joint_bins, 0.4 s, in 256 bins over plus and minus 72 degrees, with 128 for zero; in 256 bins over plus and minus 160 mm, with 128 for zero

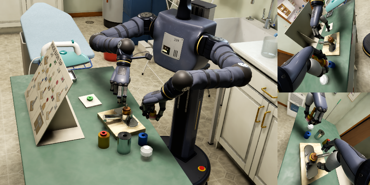R joints 83 7 -70 85 55 -76 39, 581 114 123, 6 5 -100, 81 57 8, 46, tips 15 16 124, 24 77 126, 6 78 125, -10 40 66, -21 39 60. L joints 98 51 -88 68 123 -80 -59, 601 296 135, 0 0 -100, -25 97 0, 22, tips 15 -27 124, 24 -64 125, 6 -64 126, -10 -43 56, -22 -42 51. Torso joints 629. Camera 1540 1027 919, -66 -57 -50, -68 73 6

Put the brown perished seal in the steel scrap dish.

128 122 127 121 131 125 127 123 128 128 128 128 128 128 128 128 128 128 128 128 128 128 128 128 128 128 128 128 128 128 19 128 128 128 128 128 128 128 128 128 128 128 128 128 128 128 128
